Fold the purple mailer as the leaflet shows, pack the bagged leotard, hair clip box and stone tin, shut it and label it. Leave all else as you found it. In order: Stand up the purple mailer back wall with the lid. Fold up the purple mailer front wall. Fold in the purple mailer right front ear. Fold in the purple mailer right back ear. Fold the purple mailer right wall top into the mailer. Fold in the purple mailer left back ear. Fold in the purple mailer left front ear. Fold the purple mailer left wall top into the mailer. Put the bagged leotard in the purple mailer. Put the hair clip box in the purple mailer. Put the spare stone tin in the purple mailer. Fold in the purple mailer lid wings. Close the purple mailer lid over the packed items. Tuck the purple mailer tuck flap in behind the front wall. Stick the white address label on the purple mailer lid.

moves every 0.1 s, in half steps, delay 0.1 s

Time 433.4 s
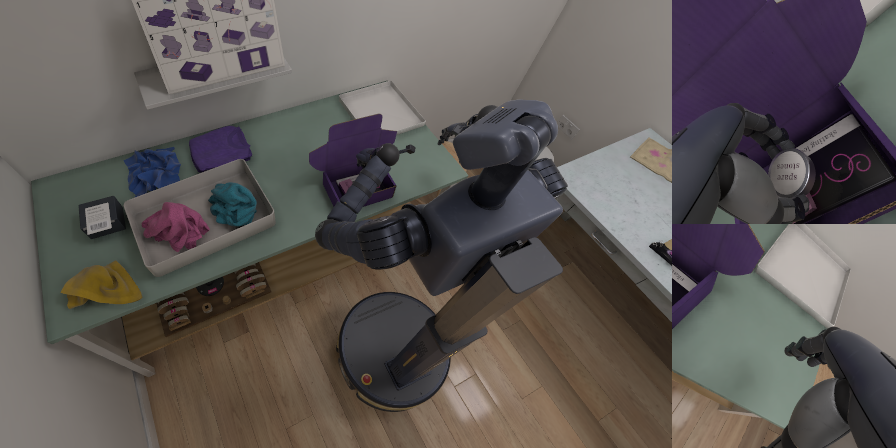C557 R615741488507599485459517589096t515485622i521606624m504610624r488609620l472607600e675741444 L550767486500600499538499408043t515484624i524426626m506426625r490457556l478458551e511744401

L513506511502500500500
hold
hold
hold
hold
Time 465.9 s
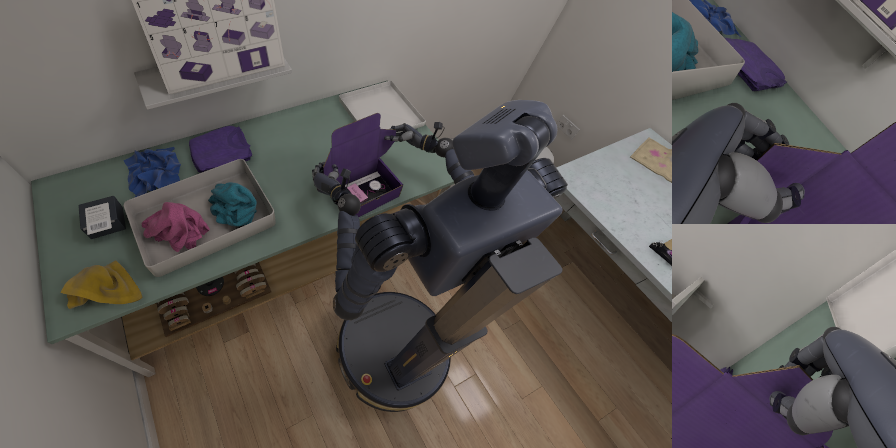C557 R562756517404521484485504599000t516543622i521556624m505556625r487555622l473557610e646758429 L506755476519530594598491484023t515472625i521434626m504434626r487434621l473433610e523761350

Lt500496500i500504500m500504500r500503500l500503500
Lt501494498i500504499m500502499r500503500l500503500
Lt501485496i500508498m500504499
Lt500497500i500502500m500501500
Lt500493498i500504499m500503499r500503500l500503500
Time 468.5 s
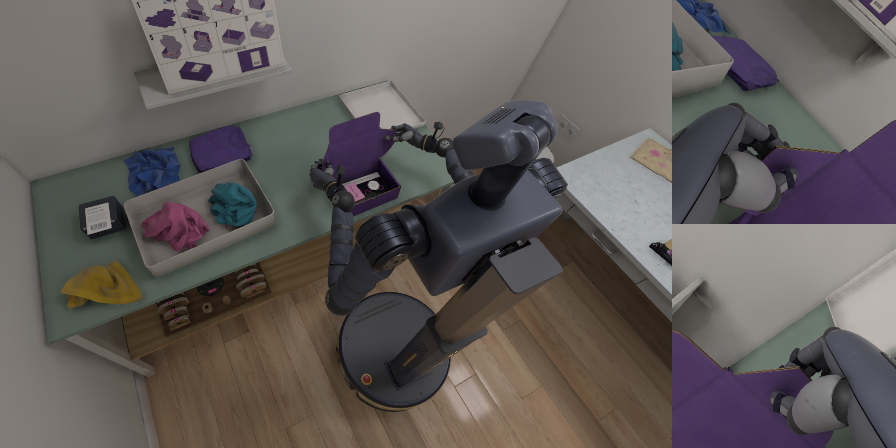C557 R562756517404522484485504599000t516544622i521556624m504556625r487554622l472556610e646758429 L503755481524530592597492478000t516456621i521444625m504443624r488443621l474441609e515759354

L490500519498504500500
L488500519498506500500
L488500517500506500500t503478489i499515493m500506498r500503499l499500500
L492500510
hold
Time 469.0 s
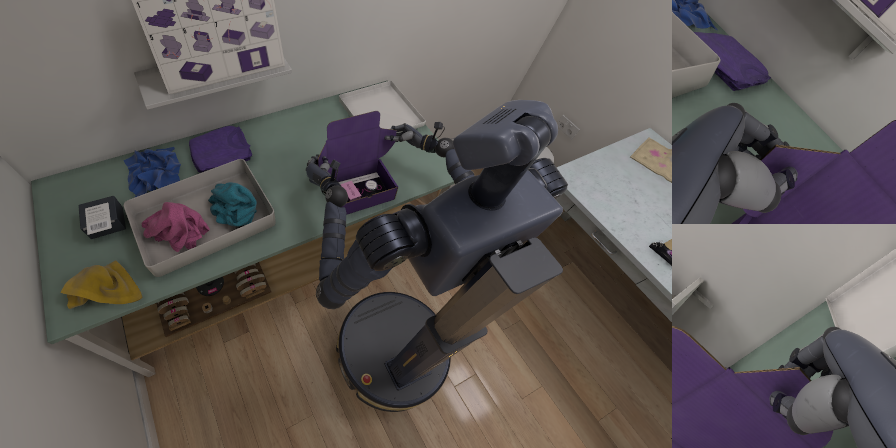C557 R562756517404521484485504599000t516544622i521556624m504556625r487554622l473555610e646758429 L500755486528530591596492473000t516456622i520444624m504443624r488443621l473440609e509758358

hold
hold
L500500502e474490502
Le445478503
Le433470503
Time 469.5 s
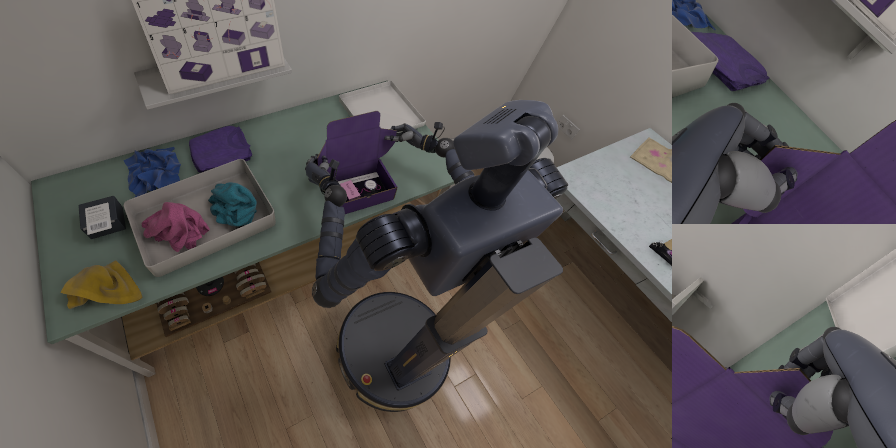C557 R562756517404521484485504599000t516544622i521556624m504556625r487554622l473555610e646757429 L500755486528530591596492473000t515456622i520444624m504443624r488443622l473440609e503755358

Le432466506
Le432464510
Le435462513
Le440458514
Le443454518
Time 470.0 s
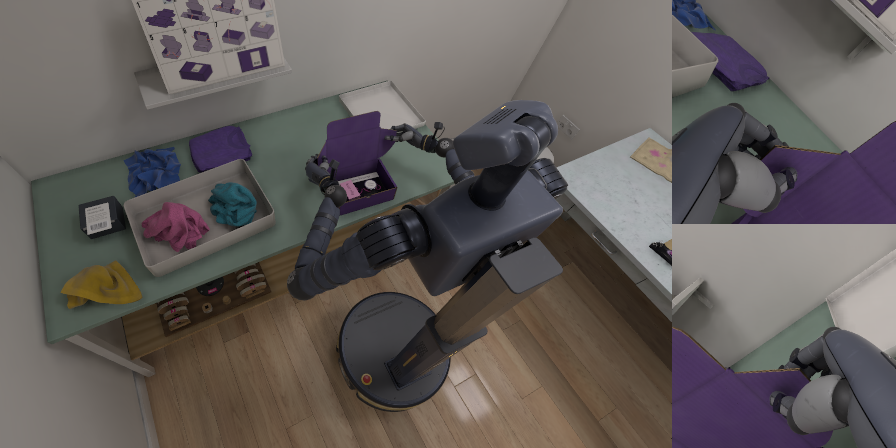C557 R562756517404521484485504599000t516544622i521556624m504556625r487554622l473555610e646758429 L500755486528530591596492473000t515456622i520444624m504443624r488443622l473440609e486745360

Le447454521
L500500500498496499500e460464524
L504500499496482501500e496494528
L506498501492470502500
L511498502492464502500
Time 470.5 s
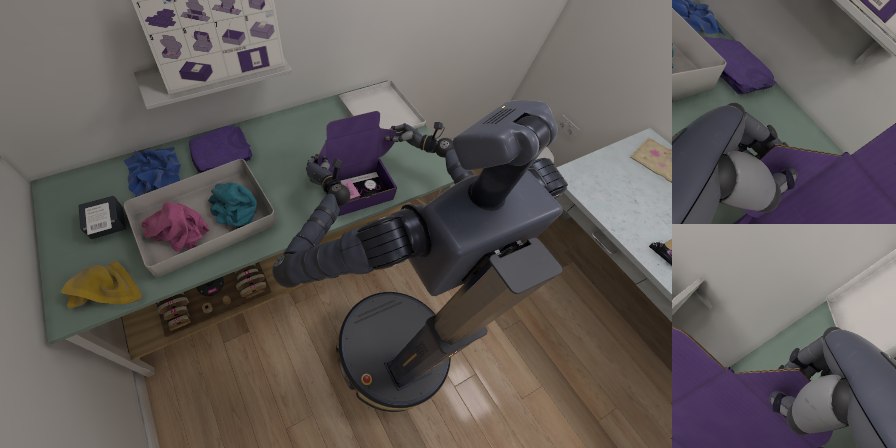C557 R562756517404521484485504599000t516544622i521556624m504556625r487554622l473555610e646757429 L500755486513534593599493489000t515456622i520445624m504443624r488442622l472439610e481741367

L511498502493464504500
L511500502493464504500i500514494r500504498l501503499
L511500502495464503500
L513500501497462505500
L512500499497462505500
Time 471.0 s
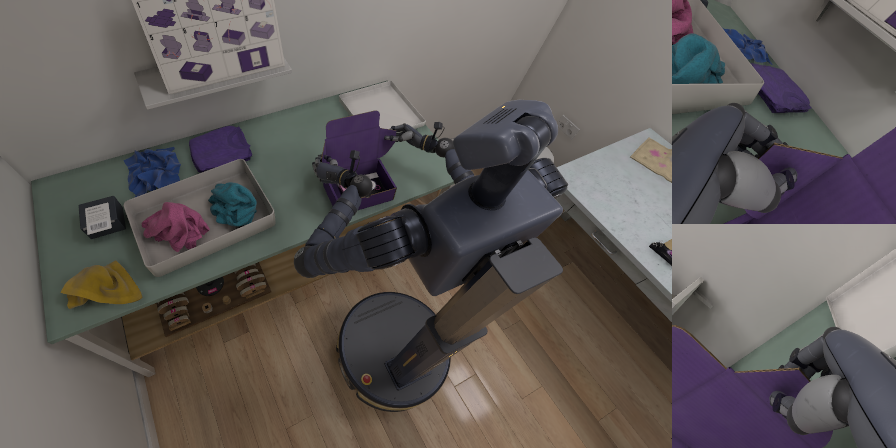C557 R562756517404521484485504599000t516544622i521556624m504556624r487554622l473555610e646757429 L502755486484537591598497519000t515456622i520445624m504443624r487442622l473438610e496748379

L513500501497462505500e558510554
L513500503497462505500e556504557
L515500505497462505500e560500556
L518500506497462503500
L523500509497462503500
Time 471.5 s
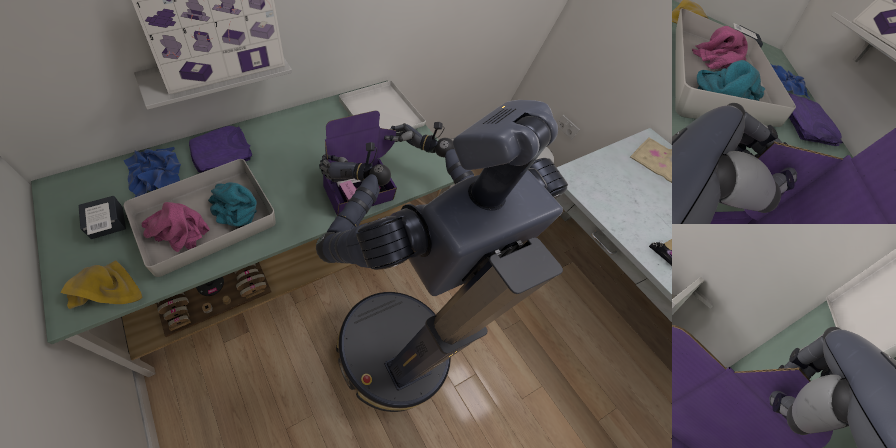C557 R562756517404521484485504599000t516544622i521556624m504556625r487554622l473555610e646757429 L506755487449537578585503553000t515456622i520445624m504443624r487441622l473437610e512750393

Rt500521490i499483492m500496498r500497499 L524500513497466505500
L514500509e546494530
L505500503
L500500498500500498500
hold
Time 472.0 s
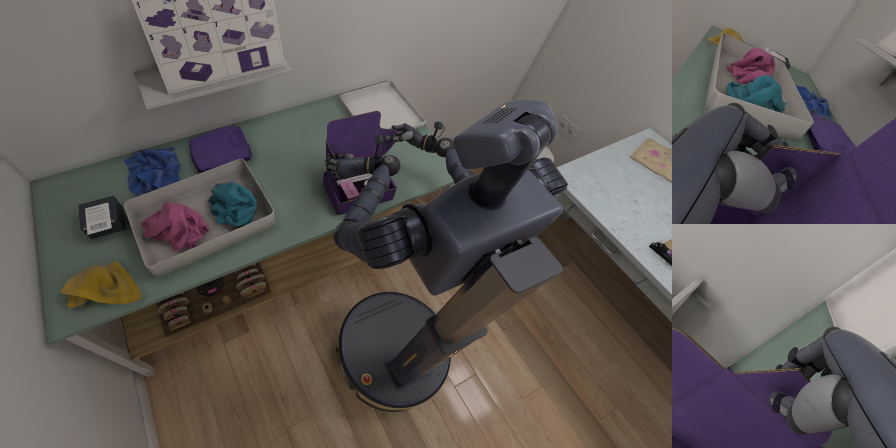C557 R562756517404521484485504599000t516543622i523556624m504555624r487554622l473555610e646757429 L508755488440537571578506563000t515456622i520445624m504443624r487442622l473439609e522748400

Lt502486494i500509496m500504498r501503499l500501500
R500500500 Lt500497499i500502500m500501500r500501500l500501500
Lt500501500i500499500m500499500r500499500l500499500
Lt500502500i500498500m500498500r500498500l500498500
L500500500t500503500i500497500m500497500r500496500l500497500
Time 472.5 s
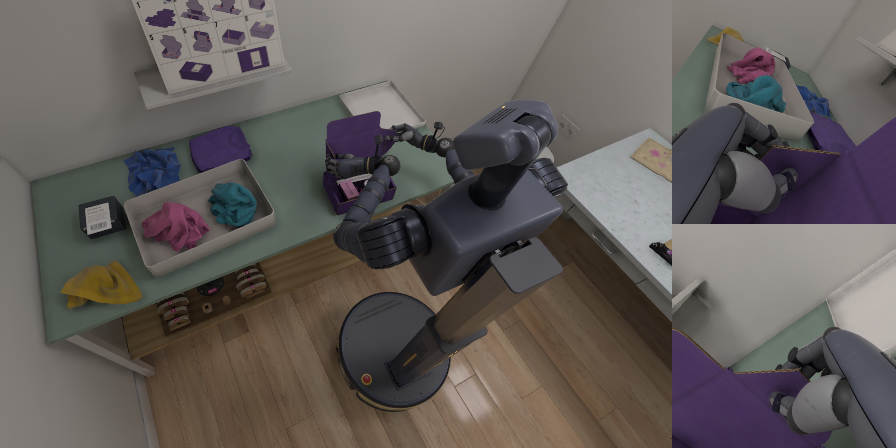C557 R562756517404521484485504599000t516543622i523556624m504556624r487554622l473555610e646757429 L508755488440537571578506563001t515458622i520442625m504441625r487440622l472437609e522748400

Lt500503500i500497500m500497500l500497500
Ll500497500
hold
L500498498500504498500t500505501i500498500m500498500r500498499l501498499
Rl501499499 L494498493501518498500t500507502i500497500m500498500
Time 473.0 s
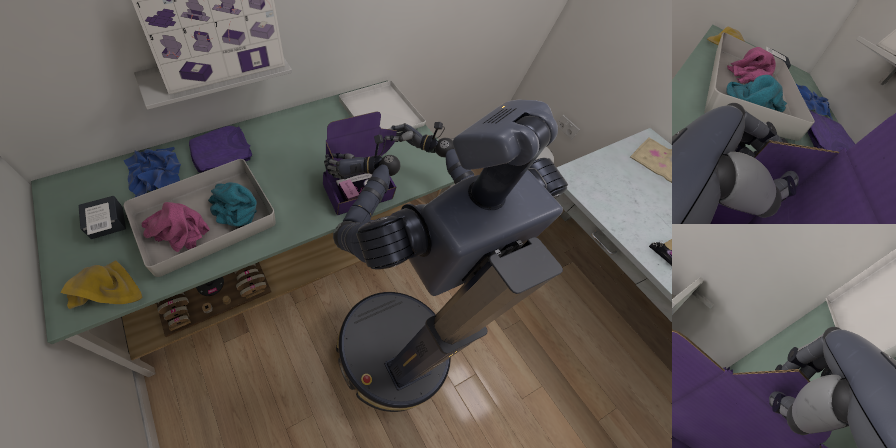C557 R562756517404521484485504599000t516543622i523555624m504556624r487554622l473555610e646757429 L508755488441538572579505562009t515462622i520438625m504437625r487436622l472432609e521749400

L491500488505530495500t500509502i500496500m500496500r501497499l501497499
L489498486505536495500t500507501i501497500m500498500
L489498486505538495500t500506501i501497500m500498500r500498500l500498500e435506441
L489498486505538495500e431500442
L488498484503538495500t500503500m500498500
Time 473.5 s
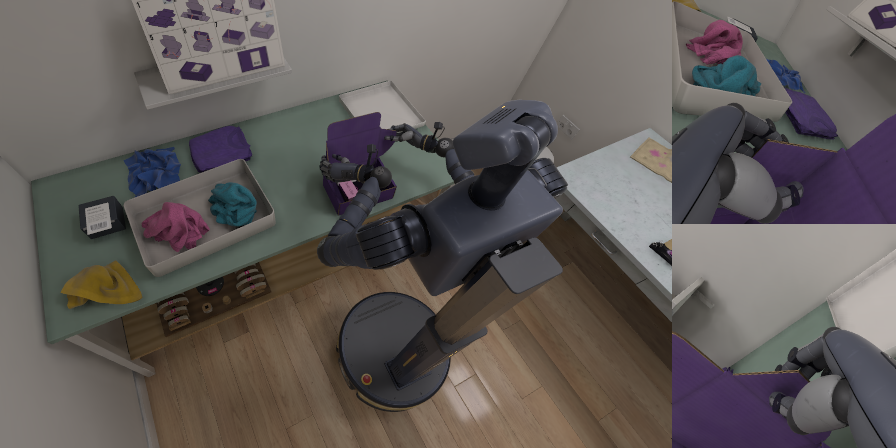C557 R562756517404521484485504599000t516543623i523555624m504556624r487555622l473556609e646757429 L506754485472536589595499530024t515473624i521433625m504434625r487432621l473428609e506751385

L485498481503538495500
L482498477503536495500i500499500r500499500
L482498475503536495500
L482496475503538493500l500501500
L480496476503538493500
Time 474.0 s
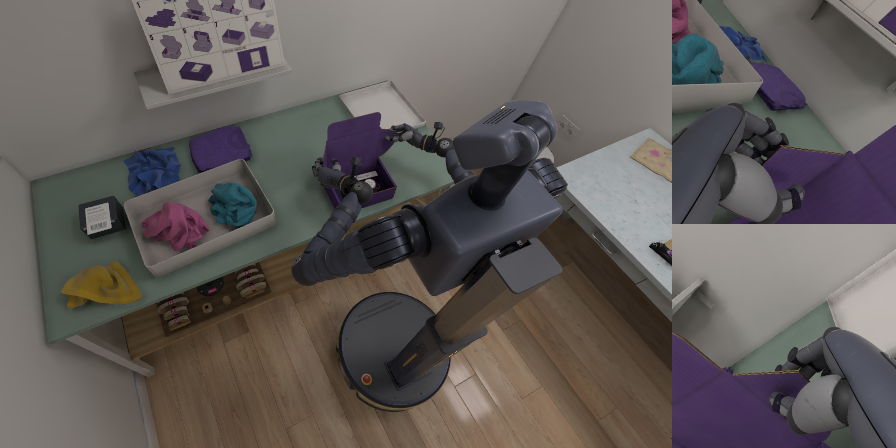C557 R562756517404521484485504599000t516543623i523555624m504556624r487555622l473556609e646758429 L503754479507535594600493495027t515474624i521432625m504432625r487431621l473429609e488746367

Rt500522489i497483492r501495498l501499500 L478496474503538495500e426444439
L475498473501536496500
L476498475501536494500
L476498477503538493500
Ri491484492m500498499 L478498485501538496500
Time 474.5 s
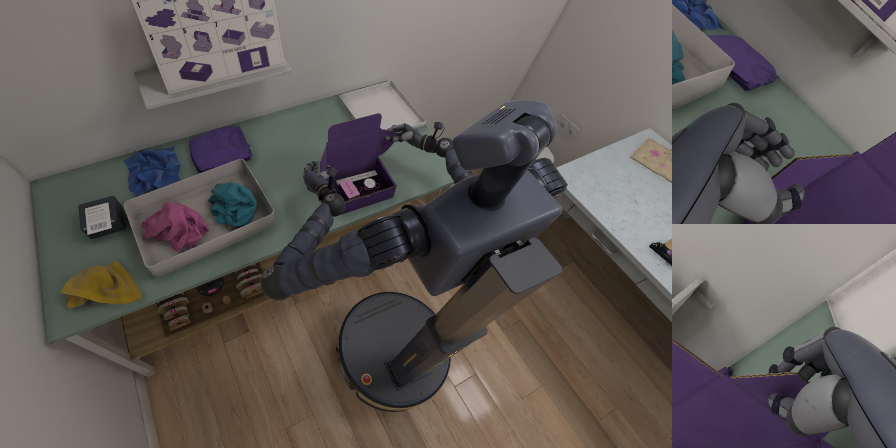C557 R562756517404521484485504599000t517541623i528553624m504555624r487555622l474556610e646758429 L498753473537532587593489465027t515474624i521432625m504432625r487431621l473429609e470730351

L481498498500538498500
L486498510498538500500e460436505
Rt500524488i491483490r501495498l501499499 L487500513498538500500e460430522
L485500516498538499500e465436527
Rt501525487 L487500513498538499500e474448529
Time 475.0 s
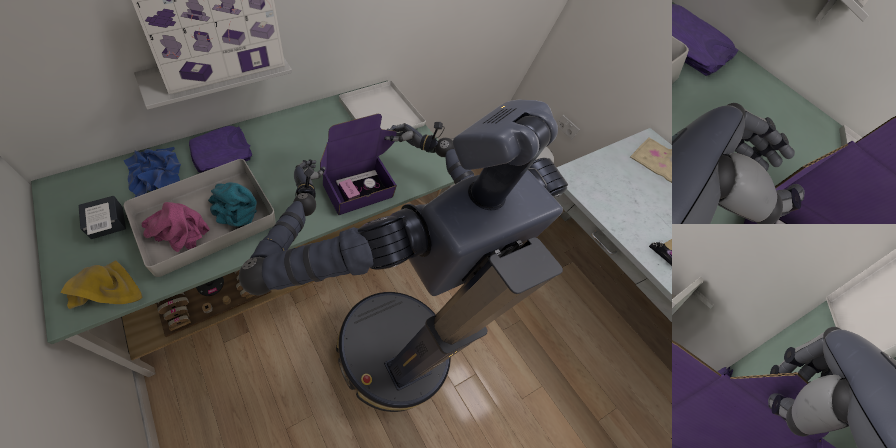C557 R562756517404521484485504599000t516542623i524553624m504555624r487555622l474557609e646757429 L495753474565532569575487435027t515474624i521432625m504432625r487431621l473429609e460713352

Rt502525488i496484491m500497498l501500500 L486498511498538500500
R500500500 L484498512496538501500
L487498515496538501500e496486536
Rt504524488i499484492r501494497l499500500 L490498517498538500500e505508538
L492502516496536499500t500503500i500497500m500497500r500498500l500498500e509520539
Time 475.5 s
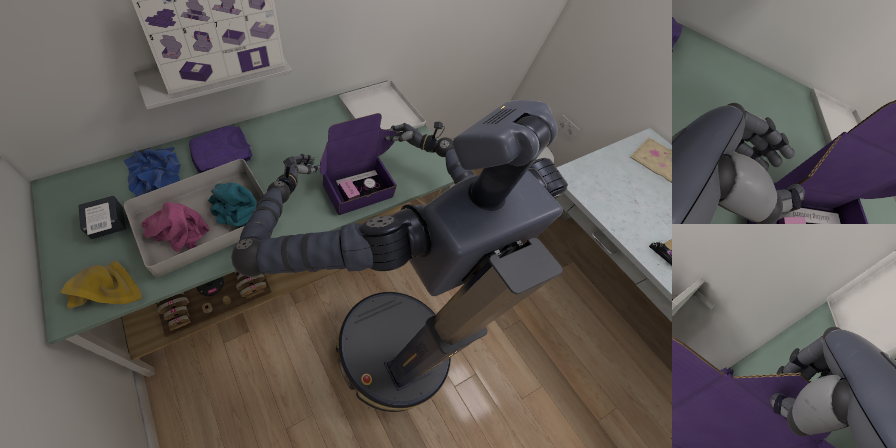C557 R562756517404521484485504599000t515542622i523554624m504555624r487555622l474557609e646757429 L492753477585534541547485413027t515474624i521432625m504432625r487431621l473429609e458708361

Ri496483491 L491502521498524499500
Rt502524488i492482490 L491502525500512500500t500505500i500495500m500495500r500496500l500495500
L492500527500506502500e511516530
R502500500t503525488i495483491l501499500 L490500527t501505500i500495500m500495500r500495500l500495500e514520525
Ri498485493 L490502529e516524525
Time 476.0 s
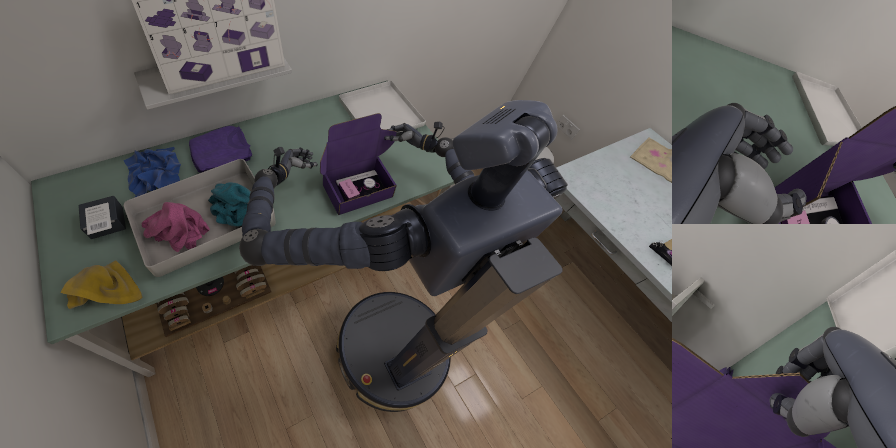C557 R562755517404521484485504599000t515542622i521554624m504555624r487555622l473557609e646757429 L490753483589534529536484408039t515480624i521426625m504426625r487426621l473423609e461713370

L492502529t500505500i500495500m500495500r500495500l500495500
L498504525
Rt504524488i501486494r501493497l500499500 L501500522t500506500i500495500m500495500r500495500l500495500
L507500519
L506500517t500505500i500496500m500496500r500495500l500496500
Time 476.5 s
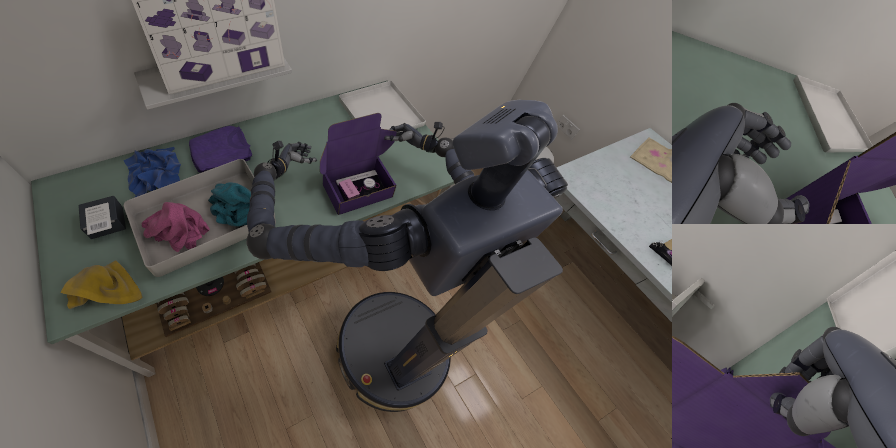C557 R562756517404521484485504599000t516543622i520555624m504556624r487555622l474557610e646757429 L489754490589534529536484408053t515487624i521419625m504419625r487419621l473416609e464716376

Ri500485493l499499499 L508500519t500504500i500497500m500497500r500496500l500497500
L506500517
Ri499484492
hold
Ri496482491l499501500
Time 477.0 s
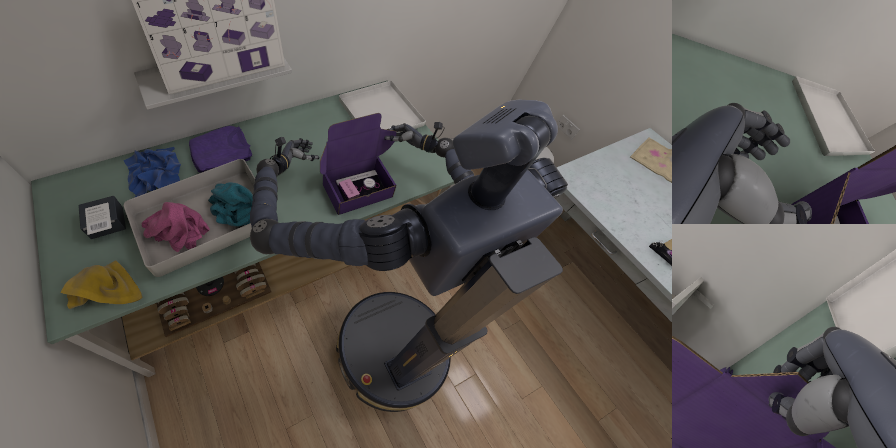C557 R562756517404522484485504599000t517542623i526554624m504555624r488555622l473557609e646757429 L490754493589534529536484408060t515491624i521416625m504416625r487415621l473413609e465716379

hold
hold
R500500500i500485493m501497499l500499500
Ri501486494
L502500501
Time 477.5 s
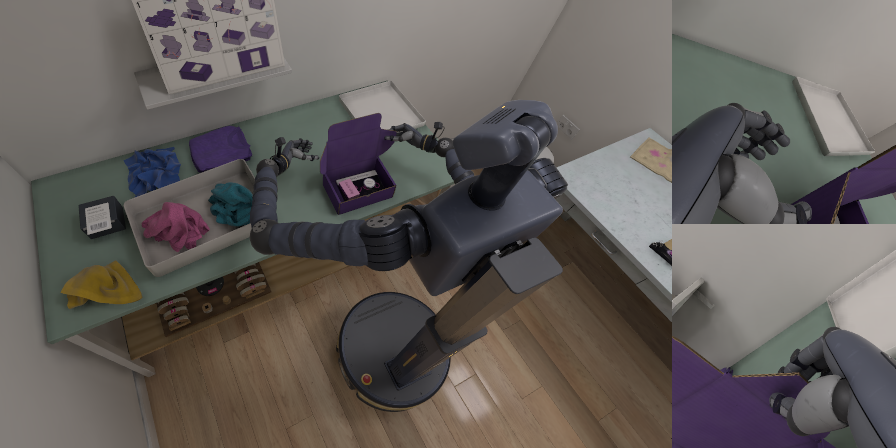C557 R562756517404522484485504599000t516542623i522554624m504556624r487555622l472557609e646757429 L490754493589534529536484408060t515491624i521416625m504416625r487415621l473413609e465716379

Ri498483492
hold
Ri496482491l500499500 L500498498
Ri493482490l501499500
Le505510497
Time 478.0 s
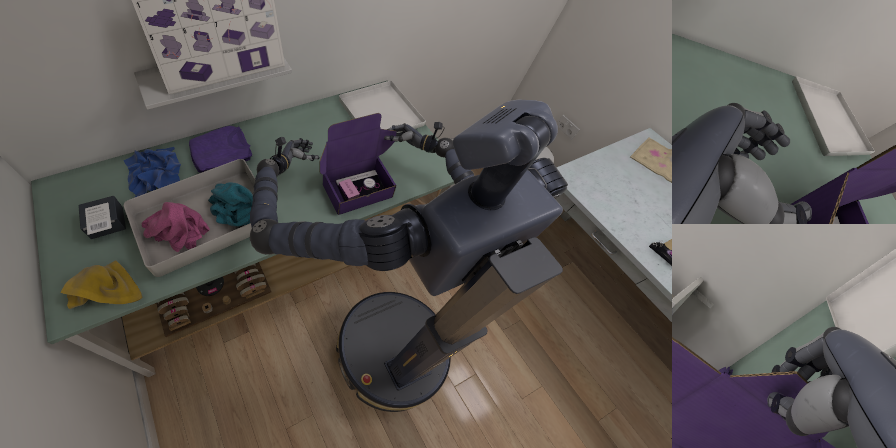C557 R562756517404521484485504599000t516542623i520554624m505555624r488554622l473556609e646757429 L490754493589534529536484408060t515491624i521416625m504416625r487415621l473413609e465716379

Ri498485492r501493497l500499500 Le514526497
Ri500486494 L502502501e519536495
Ri501487495 Le522540497
Le524540498
Ri500485493l500499500 Le529538499
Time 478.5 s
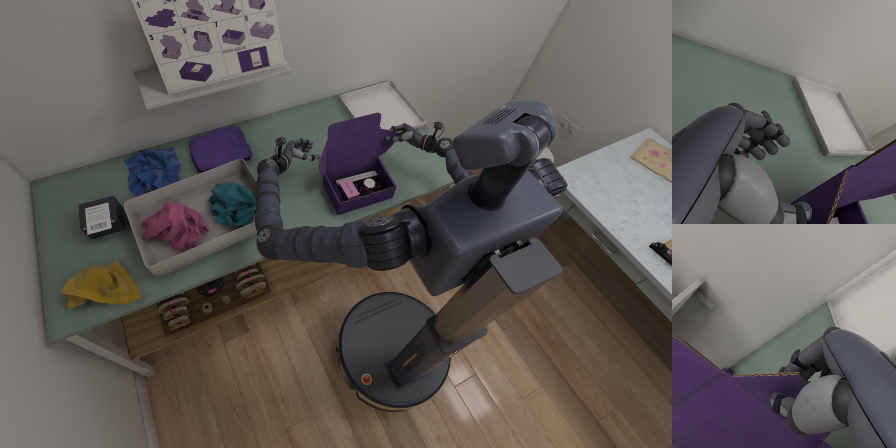C557 R562756517404521484485504599000t516542622i520555624m505555624r488554622l473556609e646758429 L491754493589534529536484408060t515491624i521416625m504416625r487415621l473413609e470725378

Le531538503
Le534540504
L500500500e537540508
Le540538511
Le542536515
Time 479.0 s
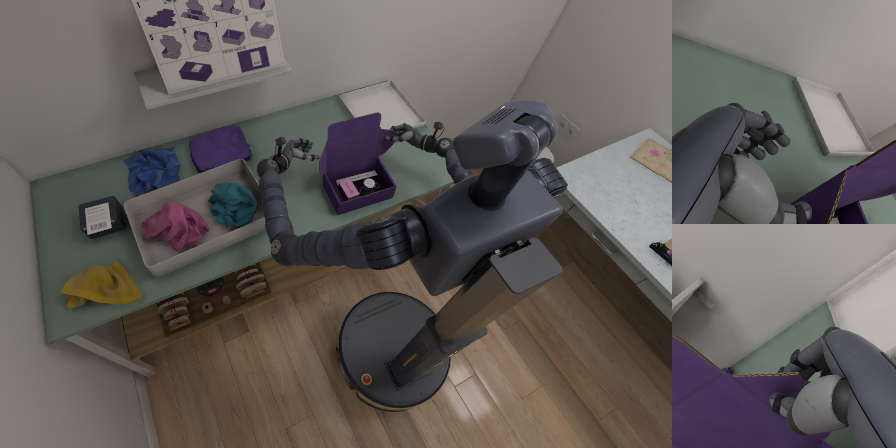C557 R562756517404521484485504599000t516542623i520554624m505555624r488554622l473556609e646757429 L490754493589534529536484408060t515491624i521416625m504416625r487415621l473413609e479736380

Le545534516
Le548530520
Le546526522
hold
hold
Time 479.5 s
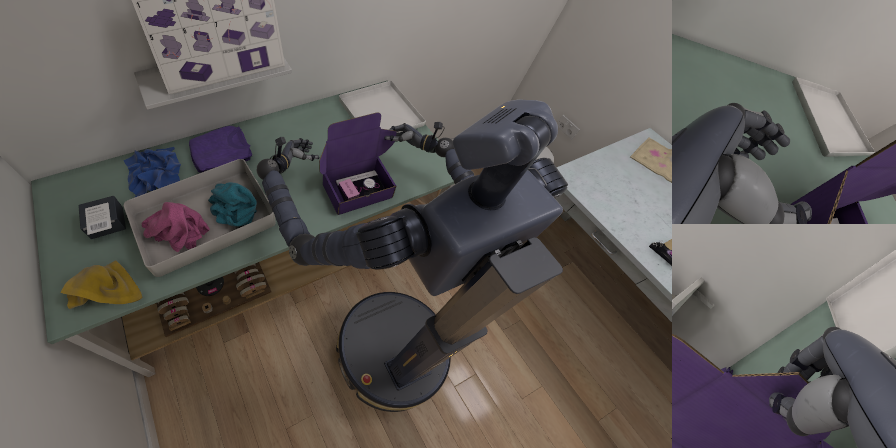C557 R562756517404521484485504599000t516542623i520554624m505555624r488554622l473556609e646757429 L491754493589534529536484408060t515491624i521416625m504416625r487415621l473413609e490743384

hold
L504496481509496502500t500501500i500498500m500498500r500499500l500499500
L513496466518494506500
L530496470514494505500
L544494487
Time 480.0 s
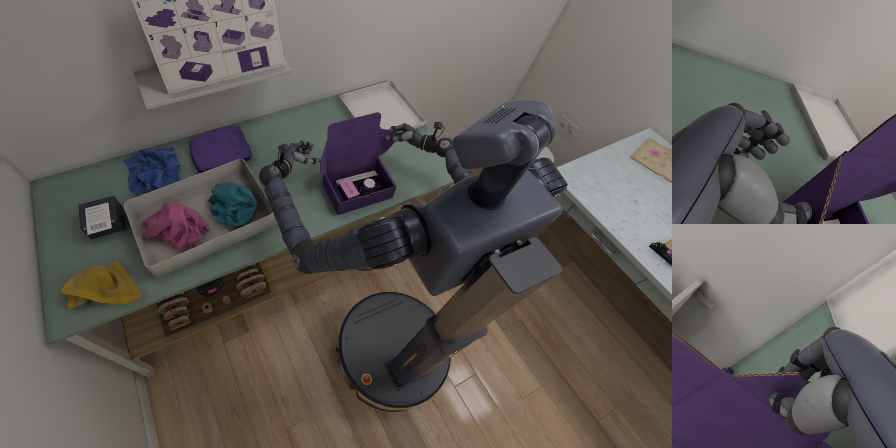C557 R562756517404522484485504599000t516542623i520554624m505555624r488554622l473556609e646757429 L493753488587534535540493409062t515491624i521415625m503415625r487414621l473412609e493747377

L552498504
L551500515
L531500511
L511500504t501500501
hold
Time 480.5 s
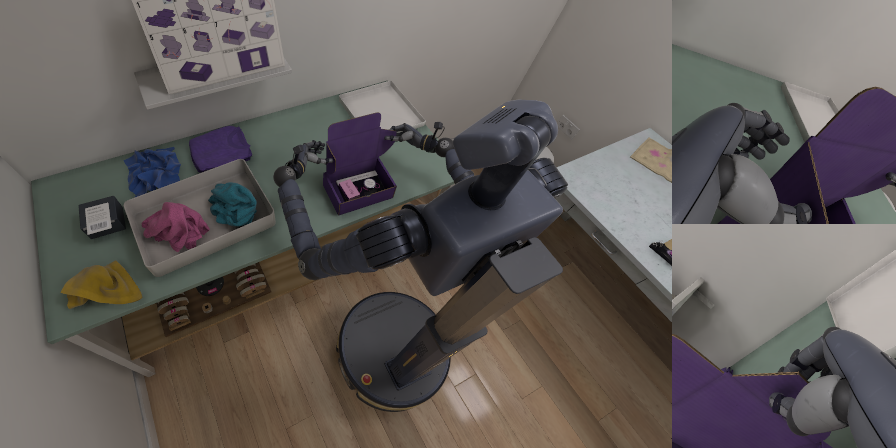C557 R562756517404521484485504599000t516542623i520554624m505555624r488554622l473556609e646757429 L503753490587534535540493409062t514492624i521414625m503414625r487414621l473412609e496749376

hold
L507500503t501498500i500503500m501503500r500502500l500502500
Rt503525487m500498499 L513500503t501495500i500504500m501502500r500505500l500505500
L515500505498500499500t501485499i499509500m500504500
L515500505t501481498i499510500m500505500r500505500l500505500
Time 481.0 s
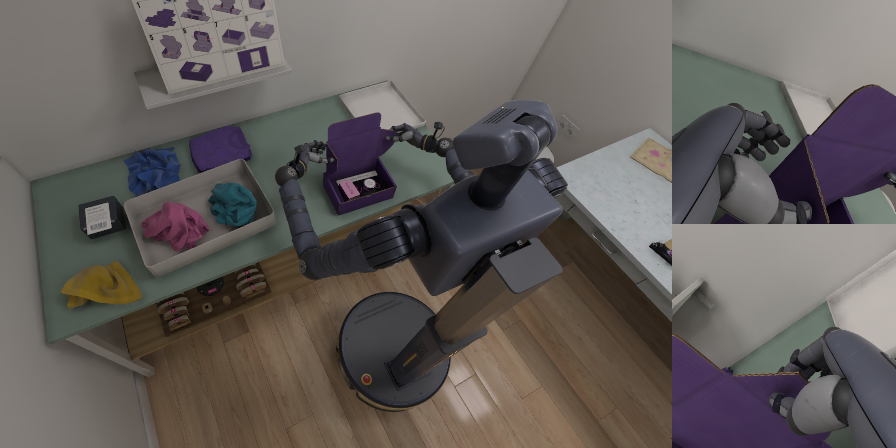C557 R562756517404521484485504599000t516543622i520555624m505556624r488554622l473556609e646757429 L505753490587534535540492409054t515487625i521419625m504417625r487419621l473417609e497750376

L514498505t502473494i499515498m500509498
L514500505t502478495i500514498m500510499r500508500l500507500
L513500503t501487497m500509499r500508500l500507500
L511500504t500497500m500506500r500510500l500510500
L511500504t500501501i500505500m500504500r500508500l500508500
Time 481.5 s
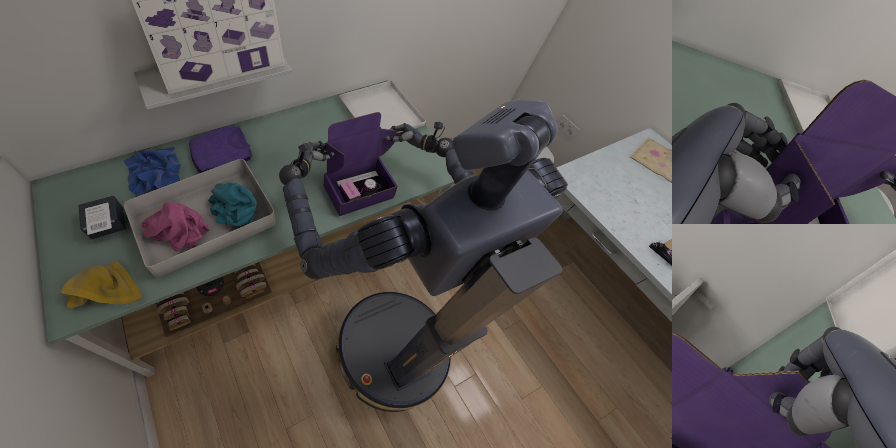C557 R562756517404522484485504599000t516543622i520555624m505556624r488554622l473556609e646757429 L507753491587534535540492409018t516464621i521433624m504430624r487429621l473427609e498750377

L512500505t500502501r500506500l500506500
L512500505t501503501i500502500r500504500l500504500
L512500505500502500500i500501500r500503500l500503500
L512500507t501501501i500500501m500501501
L512500507
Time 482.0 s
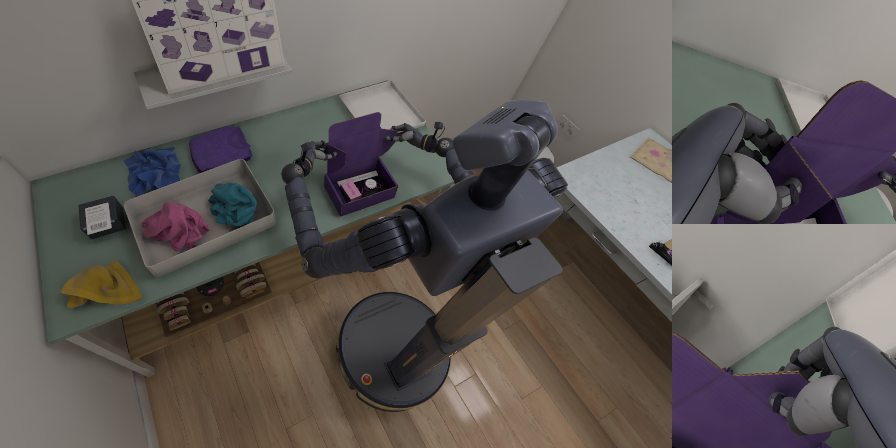C557 R562756517404522484485504599000t516543622i520555624m505556624r488554622l473556609e646757429 L509753493588534534539492408020t515468622i520435625m504432624r487436622l473435609e499750378

L510502508i500502500l500501500
L510502508t501498500i500504499m500502500l500502500
L508500508m500502500l500502500
L508500508t501497500m500502500l500502500
L506500507t501495499i500503499m500502499r500501500
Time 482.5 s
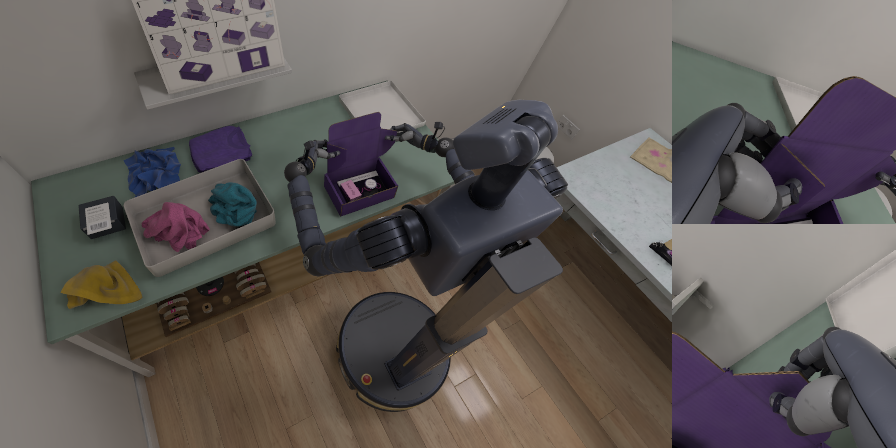C557 R562756517404522484485504599000t516543622i520555624m505556624r488554622l473556609e646757429 L512753495588534534539492408017t515468623i520437625m504435625r487437621l473437609e500750380

L506498507t501494499i500503500l500501500
L503498505t501494499i500504500m500502500l500501500
L503498505t501494498i500505499m500502500r500501500l500501500
L503500505t501493498i500506498m500503500r500502500l500502500
L503500505t502492498i500506498m500503499
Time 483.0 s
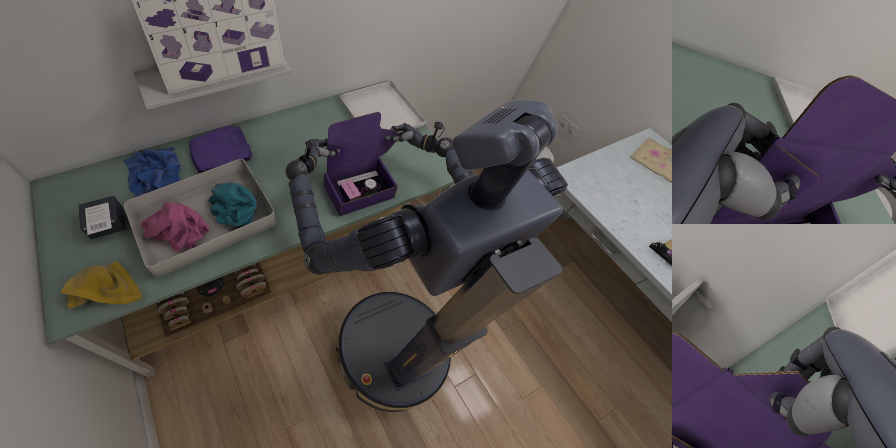C557 R562756517404522484485504599000t516543622i520555624m505556624r488554622l473555609e646757429 L512753496588534534539492408009t515463622i520440624m504438624r487439621l473439609e500750381

Lt502492498i500506499r500502499
L502498501t502492498i500506499m500502500r501502499l500501500
Lt502492497i500507498m500503500l500502500
Lt502490496i500509497
Lt502488496i500510497m500504499l500502500
Lt502487496
Lt503485495i499511497m500504499
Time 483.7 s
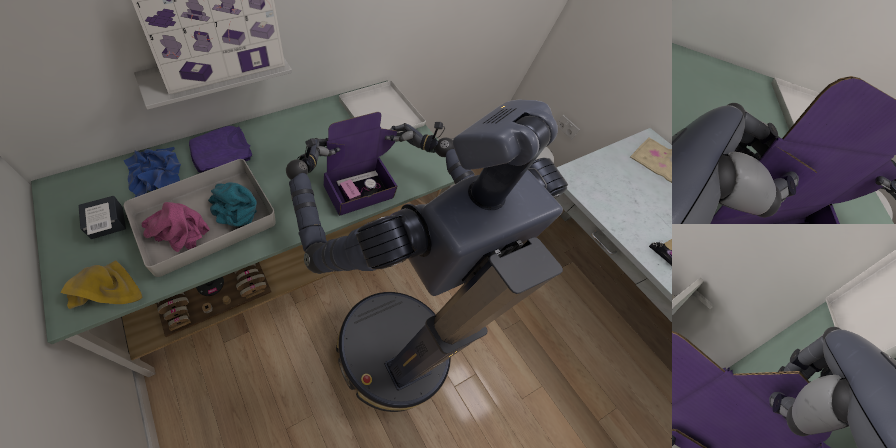C557 R562756517404522484485504599000t516543622i520555624m505556624r488554622l473555609e646757429 L512753497588534535539492408004t515460622i521442625m504442625r488441621l472442609e500750381

Lt503484494i499512496m500505499l500502500
Lt503482493i499513495m500506498
Re533490517 Lt503481492i500514495l500501500
Re566478534 Lt504479491i500515494m501507497r500501500l501501500
Re574468542
Re568462546 Lt504477490i498516494
Re562458547 L504500501t504476489m500507497r500501500l500502499
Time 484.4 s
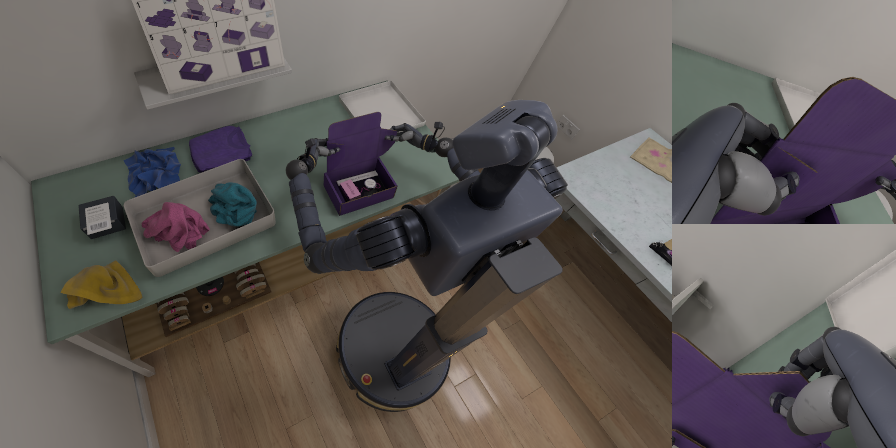C557 R562756517404522485485504599000t516543622i520555624m505556624r488554622l472555609e661751437 L512753497588534535539492408003t515461623i522443625m505443625r488442621l473443609e500750381

Re555454549
Re548450548
R497500497e540448548
Re531452544
Re524456540
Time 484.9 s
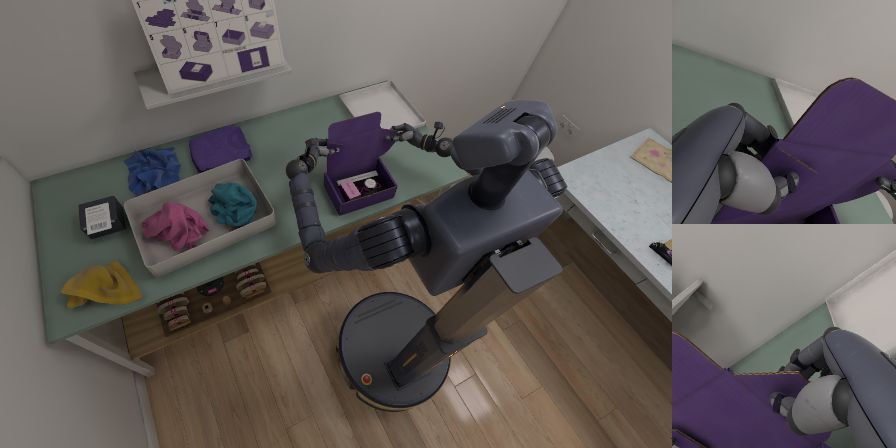C557 R562756517404522485485504599000t516543622i520555624m505556624r488554622l472555609e673739449 L512753497588534535539492408003t515460623i520443625m504443625r488442621l472444609e500750381

Re516462533
Re510470526
Re507478519 Lt505475488i500517493m500508496r500502500l501501500
R498500499m500499500l500499500e504484516
Re503486512
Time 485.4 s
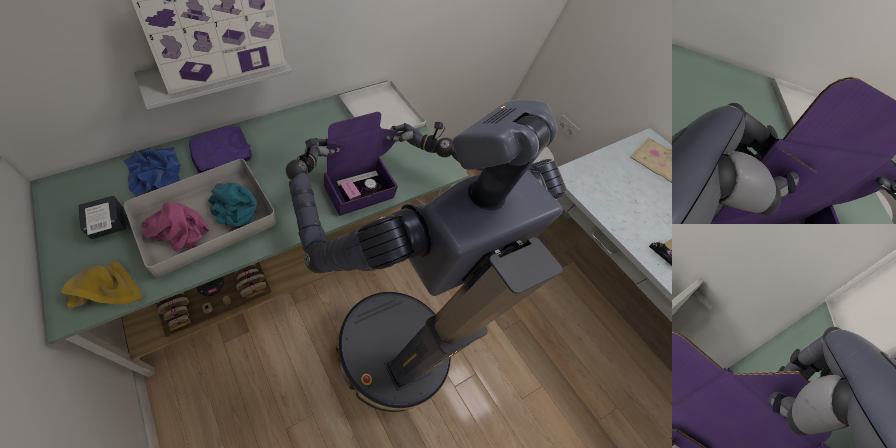C557 R562756517404522485485504599000t516543622i520555624m505556624r488554622l472555609e676732455 L512753497588534535539492408003t515460623i520443625m504443625r488442621l473443609e500750381

hold
hold
R497500495498512499500e508478517
R498500492495526497500
R500498490493532496500
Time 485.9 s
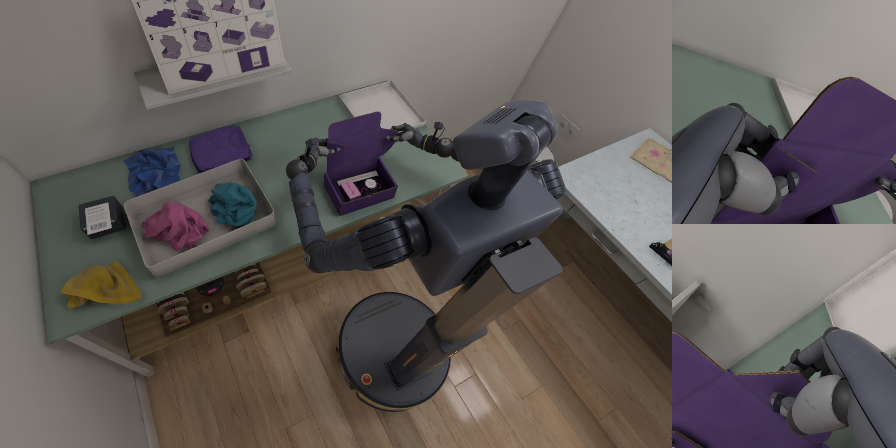C557 R562756517403522490491505600000t516543622i520555624m505556625r488554622l472555610e678727458 L512753497588534535539492408003t515460623i520443625m504443625r488443621l473444609e500750381

R500498490492534494500
R500500490495536495500
R500500490497536495500
R499500488499536496500
R497500486499538496500e469538489 Lt503477490i499516493r500502499
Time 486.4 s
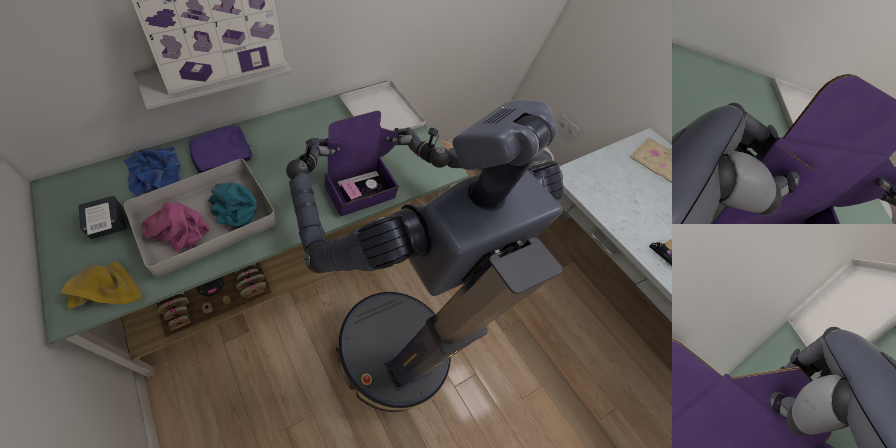C557 R563755516406526520523507597000t516543622i520555624m505556625r488555622l472558610e676725461 L513753497588534534539492408003t515460623i521443626m504443625r488443621l473444609e500750382

R497500486499538496500e463546484 Lt502484494i500513495m501506497r500501500
R497500486499538496500e458544485
R497502486500538498500e450540489
R495502487500538498500
R495502487500538498500m500498499l501496499
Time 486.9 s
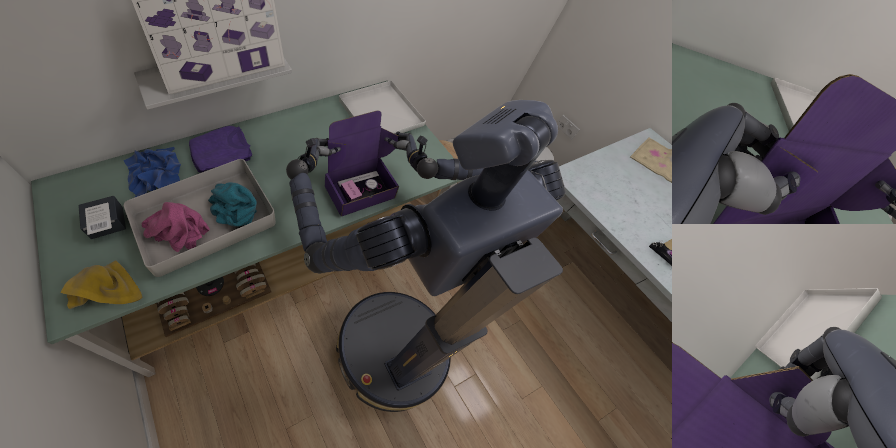C557 R562755513419528551554505584000t516542622i520554624m505556625r488555622l472558610e664736458 L513753497588534534539492408003t516461623i522443626m505443624r488443621l473444609e500750382

R493502487500538498500
R493502489500538498500
R491502490499538496500
R491502490500538498500
R492502492500538498500e422534467
